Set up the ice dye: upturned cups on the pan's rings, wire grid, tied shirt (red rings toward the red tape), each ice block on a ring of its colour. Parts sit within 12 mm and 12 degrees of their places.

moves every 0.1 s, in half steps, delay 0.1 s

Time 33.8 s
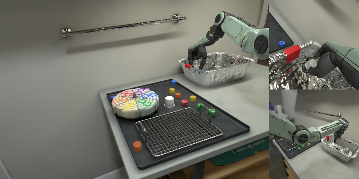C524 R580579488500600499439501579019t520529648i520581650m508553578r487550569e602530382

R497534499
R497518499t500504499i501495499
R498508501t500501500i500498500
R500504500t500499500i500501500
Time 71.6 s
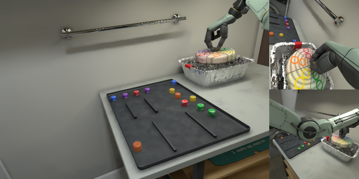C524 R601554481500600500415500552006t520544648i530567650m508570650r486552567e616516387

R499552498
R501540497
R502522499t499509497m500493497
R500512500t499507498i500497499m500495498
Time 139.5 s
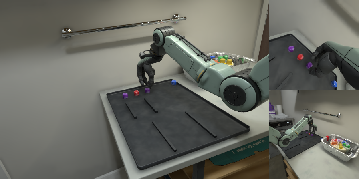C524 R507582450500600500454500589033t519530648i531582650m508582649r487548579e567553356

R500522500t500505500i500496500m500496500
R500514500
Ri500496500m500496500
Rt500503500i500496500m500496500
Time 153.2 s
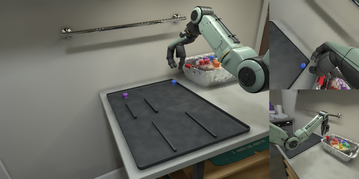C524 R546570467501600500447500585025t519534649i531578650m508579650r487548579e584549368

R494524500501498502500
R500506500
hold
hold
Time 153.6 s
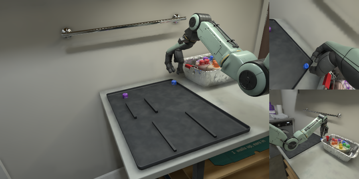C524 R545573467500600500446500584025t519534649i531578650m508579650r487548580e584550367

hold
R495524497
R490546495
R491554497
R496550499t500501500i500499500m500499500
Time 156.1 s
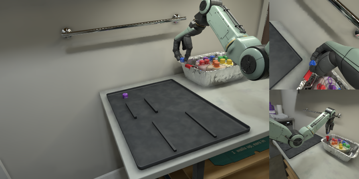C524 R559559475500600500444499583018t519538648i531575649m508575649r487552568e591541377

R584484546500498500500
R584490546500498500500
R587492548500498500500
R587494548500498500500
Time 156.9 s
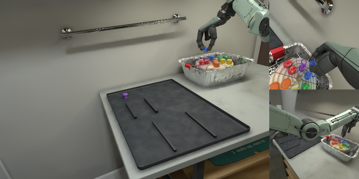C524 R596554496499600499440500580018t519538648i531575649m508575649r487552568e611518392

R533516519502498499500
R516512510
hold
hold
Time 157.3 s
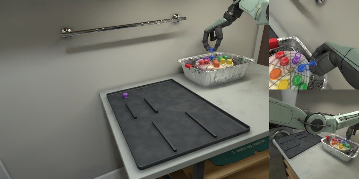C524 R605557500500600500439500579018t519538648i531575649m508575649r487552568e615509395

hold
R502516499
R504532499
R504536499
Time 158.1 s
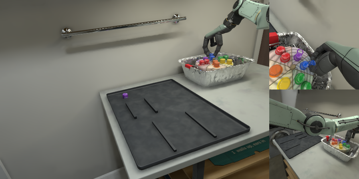C524 R606566500500600500439500579018t519538648i531575649m508575649r487552568e616511394

R500502500t500499500i500501500m500501500
hold
Rt500499500i500501500m500501500
Ri500501500m500501500
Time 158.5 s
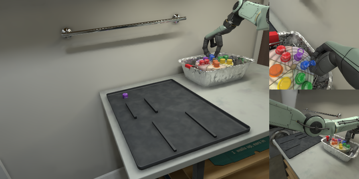C524 R606566500500600500439500579021t519536648i531577650m508576650r487552568e616511394

hold
R500496500
R500482500t500499500r500500501
R495468497m500501500r500498505
R475460487t500498500r500499506
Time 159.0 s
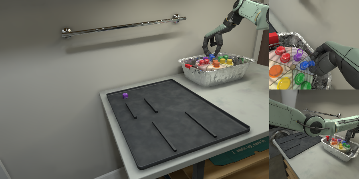C524 R605564500500600500439500579022t519536648i531577650m508577650r487552569e615511394

R450462476t501497500i500502500m500502500r500499506
R426478465t501495500i500505500m500505500r500499506
R409492458m500504500r500498505
R402504456
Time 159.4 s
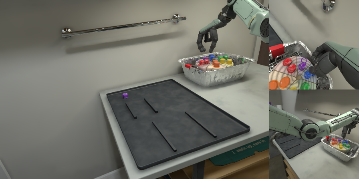C524 R593557494500600501439499579029t520532648i531580650m508581650r487549577e610520391

R402508456
R403512454r500500501
R403512454
R404510456
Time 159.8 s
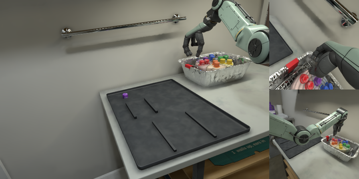C524 R571559484500600501439500579032t520531648i531582650m508582650r487548580e599533384

R404510456
R406512455
R404512456
R404510456
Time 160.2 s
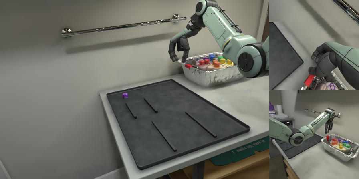C524 R550561474500600500439500579033t520530648i531582650m508582650r487548580e588540377

R404510456
R404510456
R406510455
R406508455
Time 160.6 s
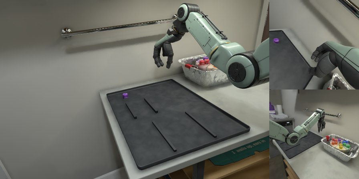C524 R528564464500600500439500579033t520530648i531582650m508582650r487548580e577544371

R404510456
R404512456
R406510455
R406510455
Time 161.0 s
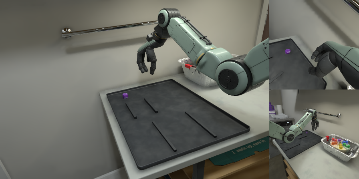C524 R507566454500600500439500579033t520530648i531582650m508582650r487548580e567546365

R406512457
R413516459
R426520465
R446526476
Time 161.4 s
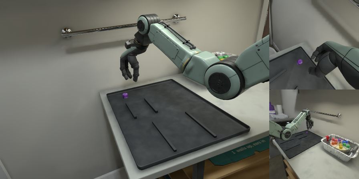C524 R487569444500600500439500579033t520530648i531582650m508582650r487548580e557545360

R465526484
R485516492
R497506497
hold
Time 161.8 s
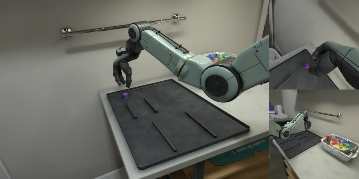C524 R480574441500600500439500579033t520530648i531582650m508582650r487548580e554545358

hold
hold
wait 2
R497512499
R495528497
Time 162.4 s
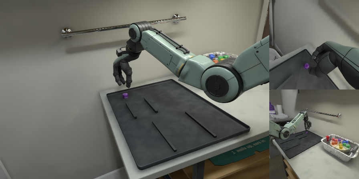C524 R480574441500600500439500579033t520530648i531582650m508582650r487548580e554545357

R493542498
R494548500
R497542499
R500532500t500501500m500499500
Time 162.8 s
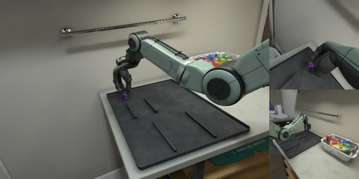C524 R479583441500600500439500579033t520530648i531582650m508582650r487548580e554546356

R500522500t500504500i500496500m500495500
R502514499
Rt500504500m500495500
Rt500503500i500496500m500496500
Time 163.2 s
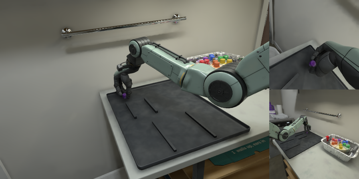C524 R479588441500600500439500579025t520534648i531579650m508578650r487548580e555548355

R500500500t500503500i500496500
Rt499500500i500499500m501500500
Rt500503500i499500500m500498500r500500499
Rt500506499i499499500m500497499r500500496
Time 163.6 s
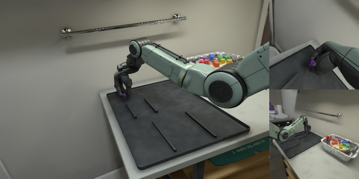C524 R479588441500600500439500579021t520536648i531576650m509575650r487548580e555548355

hold
Rt500506498i500496499m500496498r500500496
Rm500496499r500500497
Rr500500497
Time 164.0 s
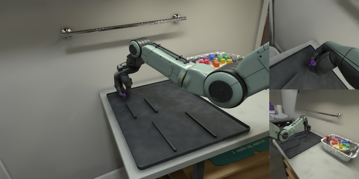C524 R479588441500600500439500579018t520538648i531576650m508574649r487549575e555548355

Rr500500497
Rt500506499r500501497
hold
R503498501r500501497
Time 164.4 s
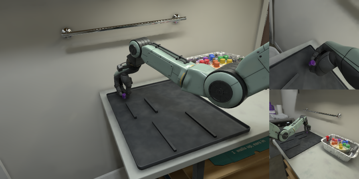C524 R479588441500600500439500579018t520537648i531576650m508573650r487549571e555548355

R513494506500506500500
R527490512500512500500
R545484521500516500500r500502499
R560476529500520500500
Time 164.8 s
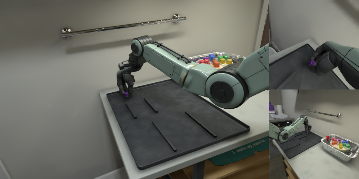C524 R483586443500600500444500583018t520537648i531576650m508573650r487550569e556548355

R575470537500522500500
R588466543500522500500
R593466546499522498500
R592466544499522498500
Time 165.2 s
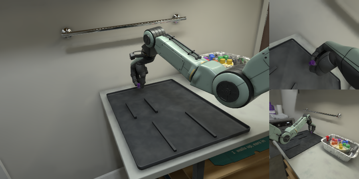C524 R501579452499600500459499591018t520537648i531576650m508573650r487552568e562550357

R590464544500522500500
R593464546500522500500
R593464546499522498500
R592464544499522498500
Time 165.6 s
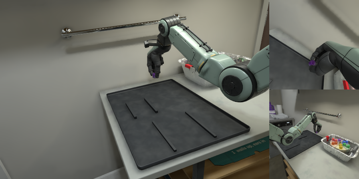C524 R524570463499600500477500597018t520537648i531576650m508573650r487552568e570548364

R590464544499522498500
R591466546499522498500
R593466546500522500500
R592464544500522500500
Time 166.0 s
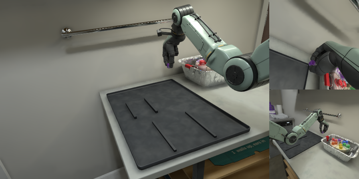C524 R542564472500600500492500600018t520537648i531576650m508573650r487552568e575545369

R592466544499522498500
R593466546501522497500
R593470546502522499500
R593476546500522500500
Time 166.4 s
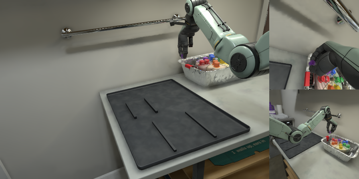C524 R563556482500600500509500600018t520537648i531576650m508573650r487552568e582539376

R595484547500522500500
R592494544502522499500
R569522532502518499500
R542546520501514497500
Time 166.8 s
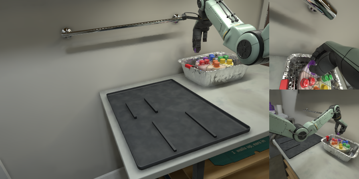C524 R583554492499600500525500597018t520537648i531576650m508573650r487552568e590532383

R518554509
R503548503
R497534499
R499518498t500504499m500497499
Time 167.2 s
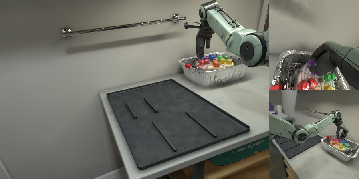C524 R587565494500600500530500596018t520537648i531576650m508573650r487552568e592534383

R500508500t500501500i500499500m500499500
Rt500499500i500501500m500501500
hold
Rt500499500i500501500m500501500
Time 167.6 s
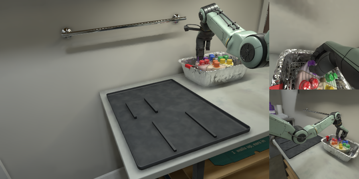C524 R587567494500600500530500596020t520536649i531577650m508574650r487552568e592535382

Ri500501500m500501500
Rt500499500i500502500m500502500
R499498498
R499484498i500501500m500502500r500499502
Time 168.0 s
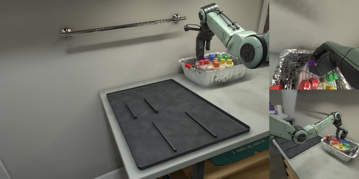C524 R587566494500600500529500596023t519535649i531578650m508576650r487552568e592535382

R501468496i500499500m500502500r500498505
R508454480i500499500r500499506
R519446462t500498500i500501500m500502500r500499507
R529450440t500495500i500505500m500505500r500499506
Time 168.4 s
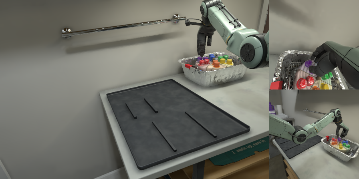C524 R588559491500600501529499596024t519535649i531578650m508578650r487550574e592535382

R536458423t500491500i500508500m500508500
R542466415t500489500i500510500m500510500r500499503
R544470410t500489500i500511500m500511500
R544474408t500489500i500511500m500511500
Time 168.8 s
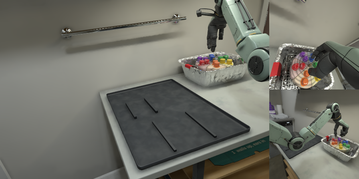C524 R596549474500600502529498596043t519525649i531587650m509587650r487549579e596543375

R544476408t500489500i500511500m500511500
R542478415t500488500i500511500m500511500
R538480423t500488500i500511500m500511500
R530484438t500488500i500511500m500511500
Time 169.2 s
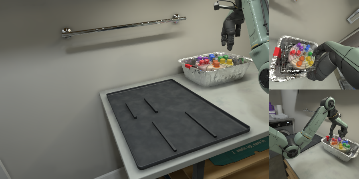C524 R605544454500600502529498596071t519511649i531601650m509601650r487548580e600551367

R523488455t500489500i500511500m500511500
R513492475t500489500i500511500m500511500
Rt500489500i499511500m500511500
Rt500489499i500511500m500511500
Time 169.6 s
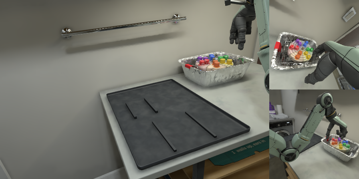C524 R609542446500600501529499596100t519497649i531616650m509615650r487548580e603554365

Ri500507499m499509499
Rt501496499
Rm500502500
Ri500501500
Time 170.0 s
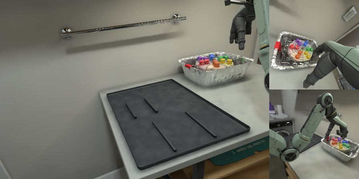C524 R609542446500600500529500596115t519488648i531625649m508626649r487548580e603554365

hold
hold
hold
hold
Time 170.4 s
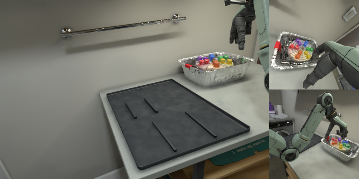C524 R609542446500600500529500596115t520487648i531626649m508626650r487548580e603554365

hold
hold
hold
hold
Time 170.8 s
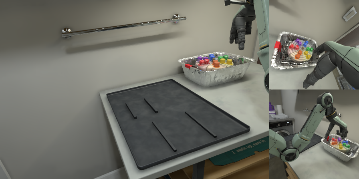C524 R609542446500600500529500596115t520487648i531626649m508626650r487548580e603554365

done
